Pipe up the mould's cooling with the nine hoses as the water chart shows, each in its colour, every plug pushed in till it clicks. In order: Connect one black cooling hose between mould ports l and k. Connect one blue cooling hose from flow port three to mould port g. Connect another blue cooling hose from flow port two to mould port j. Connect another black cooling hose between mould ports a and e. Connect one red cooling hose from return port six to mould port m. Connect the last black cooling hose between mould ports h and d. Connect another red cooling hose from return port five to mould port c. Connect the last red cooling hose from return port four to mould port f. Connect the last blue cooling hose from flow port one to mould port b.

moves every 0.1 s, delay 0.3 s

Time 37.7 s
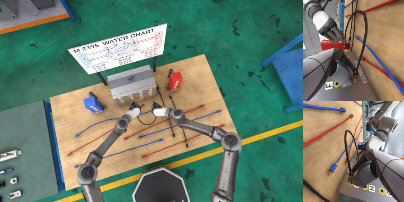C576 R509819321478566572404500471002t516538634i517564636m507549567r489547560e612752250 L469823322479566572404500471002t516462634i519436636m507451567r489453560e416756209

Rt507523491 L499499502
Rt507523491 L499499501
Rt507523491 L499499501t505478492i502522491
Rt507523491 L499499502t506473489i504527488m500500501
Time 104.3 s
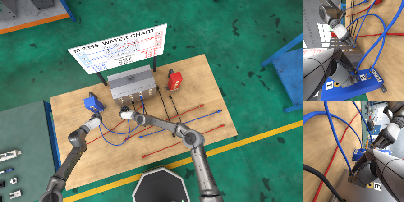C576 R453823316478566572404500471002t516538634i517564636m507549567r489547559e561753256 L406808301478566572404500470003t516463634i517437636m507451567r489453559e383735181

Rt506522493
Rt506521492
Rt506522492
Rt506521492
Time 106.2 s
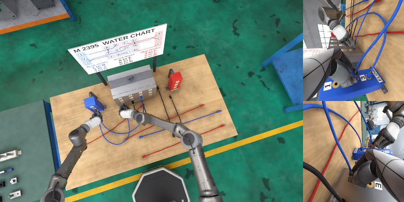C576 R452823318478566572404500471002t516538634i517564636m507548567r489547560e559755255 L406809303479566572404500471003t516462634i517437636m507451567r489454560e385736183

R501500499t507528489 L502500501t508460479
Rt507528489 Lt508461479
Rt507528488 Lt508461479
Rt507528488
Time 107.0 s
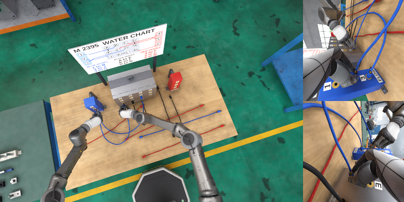C576 R452823318478566572404500471002t516538634i518563636m507548567r489547560e558755255 L406809303478566572404500471002t517461633i517437636m507451567r489454560e385736183

R501498504t507529488i506471487
R501498504t508533485i507467483
R501499504t508536482i508463480
R501499504t508540480i509460477
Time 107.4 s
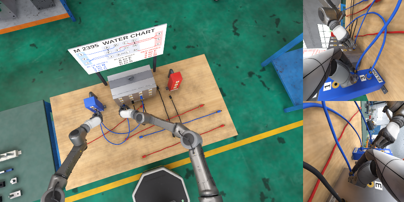C576 R452823318478566572404500471002t516538634i517563636m507548567r489547560e558755255 L406809303478566572404500471001t517460633i517436636m507451568r489454560e385736183

R501499504t509543476i510457473
R501499505 Lt507461478
Ri510456473
R501499500500500500500t508541478 L501499500
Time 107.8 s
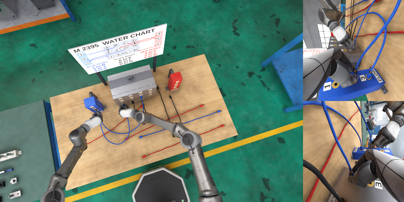C576 R452823319478566572404500471001t517538634i517563636m507548567r489547560e558755255 L406809303478566572404500471001t517460633i517436636m507451568r489454560e385736183

hold
R501499500
Lt507461479
L501499500
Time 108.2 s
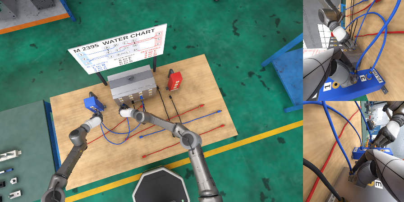C576 R452823319478566572404500471000t517540634i517565636m507549568r489547560e557755255 L407809303478566572404500471001t517460633i517436636m507451568r489454560e385736183

hold
hold
L500498500t507461479i510545473
L498498500t507461479
L497498500t507462479
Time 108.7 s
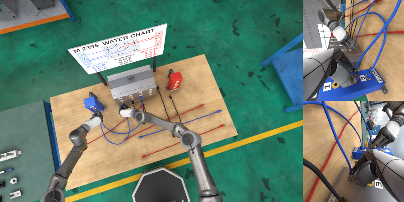C576 R452823319478566571404500471000t517540634i517565636m507549568r489547560e558755255 L407809303478566572404500471001t517460633i517436636m507451568r489454560e385736183

Rt508540478i511454472 L496498500t507462479
L497497500t507462479
L499496500t507462479
L500496501t507462479
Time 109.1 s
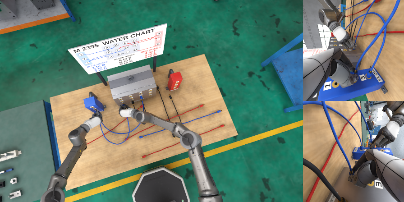C576 R452823319478566571404500471000t517540634i517565636m507549568r489547560e558755255 L406809303479566572404500472001t517460633i517436636m507451568r489454560e385736183

L503497501t506465482i509542476
L503498500t505471487i507537481
L504499500t505473488i507535483
L504500500t505470487i507536482
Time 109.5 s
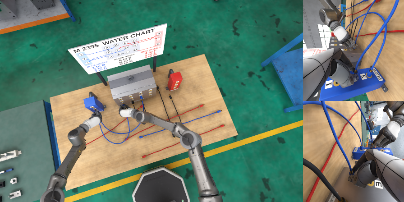C576 R452823319478566571404500471000t517540634i517565636m507549568r489547560e558755255 L405808304479566572404500471001t517460633i517436636m507451568r489454560e385735183

L504501500t505473488i506531485
L503502500t506468485i507534482
L502503500t506464482i508538479
L502503499t507460479i509541475
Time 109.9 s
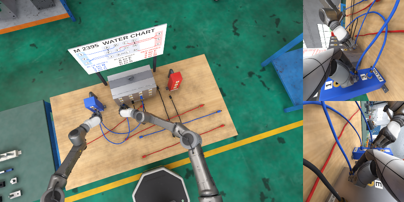C576 R452823319478566572404500471000t517540634i517565636m507549568r489547560e558755255 L406808304478566572404500471002t516462634i517437636m507451567r489454560e385735183

L501502499t507459478i510543474
L500502499t507459478
L499501498t507460478i510543473
L498500498t507460478
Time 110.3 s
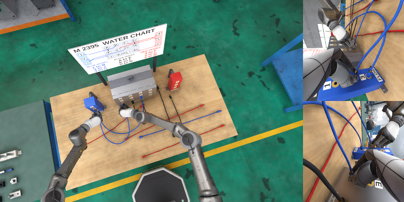C576 R452823319478566572404500471000t517540634i517565636m507549568r489547560e558755255 L406809304478566572404500471002t517462633i517437636m507451567r489454560e385736183

L498499498t507460479i510544473
L499497499t507461479
L500496499t506462479
L501497499t506462479i510545472
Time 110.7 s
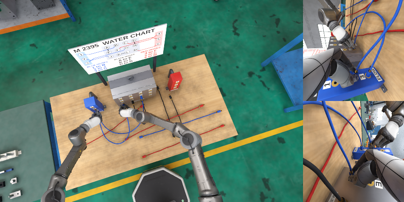C576 R452823319478566571404500471000t517540634i517565636m507549568r489547560e558755255 L405809304479566572404500471001t517460633i517436636m507451568r489454560e385737183

L502498500t506462479
Rt508540478i511454471 L501498501t506462479
Rt508540478 L500499503t506465482i509542476
Rt508540479 L500500504t506464481i510544474
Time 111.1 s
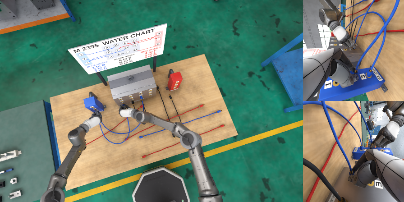C576 R452823319478566571404500471000t517540634i517565636m507549568r489547560e558755255 L405808304479566572404500472001t517460633i517436636m507451568r489454560e385736183

Lt506462479i510545472
Lt506462479
Lt506462479
Rt507540479 Lt506462479
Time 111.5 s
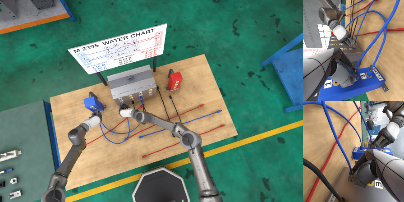C576 R452823319478566572404500471000t517540634i517565636m507549568r489547560e558755255 L405808305479566572404500471001t517460633i517436636m507451568r489454560e386736184

R501498501t507540479 L500499501t506462479
R502498504t507540479 L499499503t506462479
R502498506t507540479 L498499505t506462480
R501498508t507539479 L498499506t506463480i510546472
R500499510501501501500t507539479i511453471 L497499508t506463480
R500499512t507539479 L497499509t506463480
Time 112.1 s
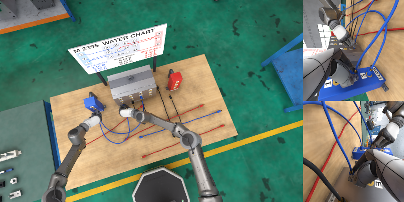C576 R452823320478567571405500470000t517540634i517565636m507549568r489547560e557755255 L405808305479566572404500471001t517460633i517435636m507451568r489454560e386735184

R499499513t506541476i510455473 L496500510t506463480
R499499513t506541477 L496500511t506463480
R501500501500500500500t506541476 L501500500500500500500t505461478i509545473
Rt505541477 Lt505461478
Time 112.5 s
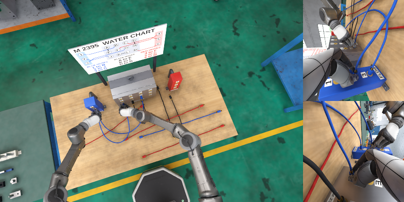C576 R451823321477566571405500470000t517541634i517565636m507549568r489547560e556757254 L404808306479566572404500472001t517460633i517435636m507451568r489454560e387735186

Rt506541477 Lt505461478
Rt506541477 Lt505461478
Rt506541477 Lt505461478
Rt506541477 L500500502t505461478
